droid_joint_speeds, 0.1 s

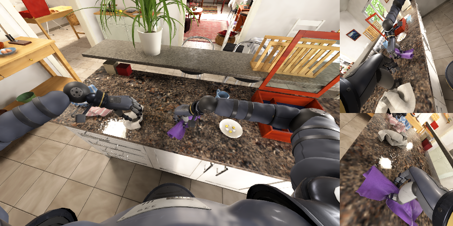R joints 65 50 -84 116 57 -49 20, 471 -96 17, 1 1 -100, 62 79 1, 25, tips 16 20 125, 22 61 127, 3 58 127, -13 48 121, -28 51 109. L joints 66 60 -70 113 113 -53 -46, 446 127 123, 2 -24 -97, -7 97 -25, 25, tips 15 -27 125, 21 -67 126, 4 -67 126, -12 -68 122, -27 -69 109. Torso joints 751. Base. Head -6 52. Camera 124 -7 546, 62 -6 -78, -10 -100 0

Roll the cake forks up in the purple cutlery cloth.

[0.02, 0.01, 0.01, 0.02, 0.02, -0.02, 0.00, 0.90, 0.000, 0.000, 0.000, 0.000, 0.000, 0.000, 0.000, 0.000, 0.000, 0.000, 0.000, 0.000, 0.000, 0.000, 0.000, 0.00, 0.01, 0.00, 0.00, 0.00, 0.00, 0.00, 0.74, 0.000, 0.000, 0.000, 0.000, 0.000, 0.000, 0.000, 0.000, 0.000, 0.000, 0.000, 0.000, 0.000, 0.000, 0.000, 0.000, 0.000, 0.000, 0.00, 0.00, 0.00]
